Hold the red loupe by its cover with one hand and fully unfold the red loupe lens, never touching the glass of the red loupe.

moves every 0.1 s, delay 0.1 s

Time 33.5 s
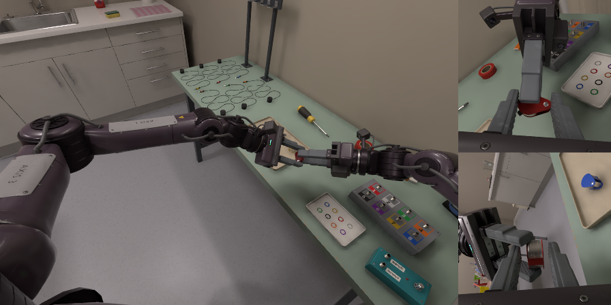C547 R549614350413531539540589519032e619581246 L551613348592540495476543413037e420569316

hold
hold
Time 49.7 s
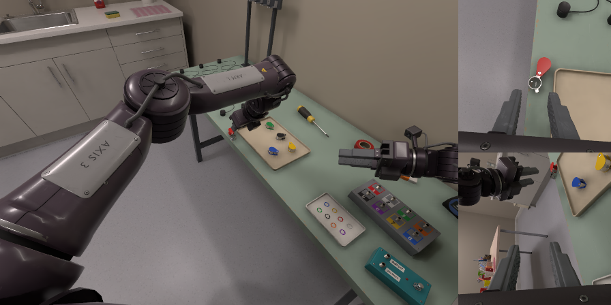C547 R570604341413531539540590519034e625573234 L506623394471584547585500553031e469549318

hold
hold
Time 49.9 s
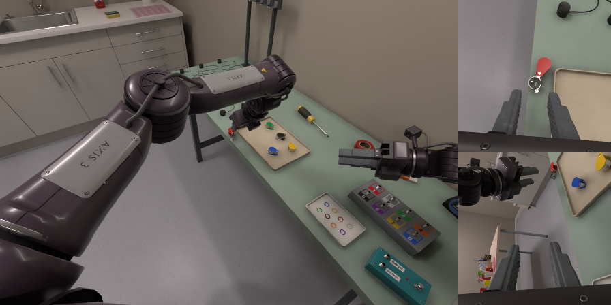C547 R570604341413531539540590519034e625573234 L506623394471584547585500553031e469549318

hold
hold
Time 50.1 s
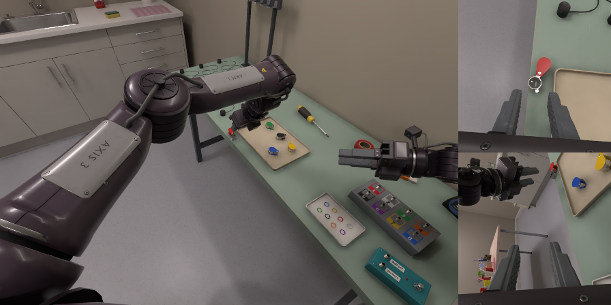C547 R570604341413531539540590519034e625573234 L506623394471583547585500553031e469549318

done
